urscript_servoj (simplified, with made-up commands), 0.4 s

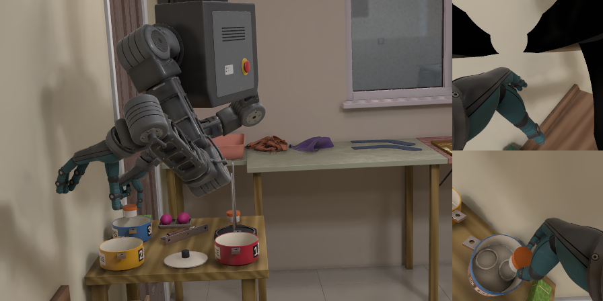R joints 5 47 -46 108 24 -40 18, 416 -166 112, 3 2 -100, 83 56 3, 30, tips 14 12 124, 14 70 125, 6 45 63, -10 43 56. L joints -25 -4 111 122 90 -113 -64, 2 541 362, 27 -1 -96, -96 0 -27, 96, tips 15 12 123, 21 -106 124, 4 -106 125, -12 -107 122. Torso joints 567. Base. Camera -773 1516 671, 42 -89 -19, -90 -42 -6
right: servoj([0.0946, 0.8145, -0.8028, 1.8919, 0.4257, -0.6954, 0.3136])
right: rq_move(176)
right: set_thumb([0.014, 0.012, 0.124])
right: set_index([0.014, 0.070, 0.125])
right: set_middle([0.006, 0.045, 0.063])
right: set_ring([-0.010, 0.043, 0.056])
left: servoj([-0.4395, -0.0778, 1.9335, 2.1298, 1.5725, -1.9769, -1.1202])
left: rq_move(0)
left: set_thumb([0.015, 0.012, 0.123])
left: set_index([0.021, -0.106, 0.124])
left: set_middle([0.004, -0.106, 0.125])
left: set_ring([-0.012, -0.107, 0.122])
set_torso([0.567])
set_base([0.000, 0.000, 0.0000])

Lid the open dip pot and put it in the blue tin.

right: servoj([0.1031, 0.7789, -0.8303, 1.7999, 0.4326, -0.6379, 0.2763])
right: rq_move(215)
right: set_thumb([0.017, 0.043, 0.118])
right: set_index([0.019, 0.042, 0.115])
set_base([0.000, 0.000, -0.0004])
